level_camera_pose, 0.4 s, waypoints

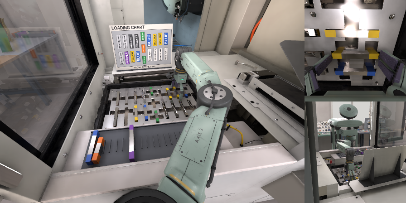R 163 478 641, 0 100 0, -14 0 99, 120. Base. Head -8 41. Camera 542, 0 66 75, 100 0 0
R541619410500600500486500599120 B500500500 E500500

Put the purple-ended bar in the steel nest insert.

R541614410
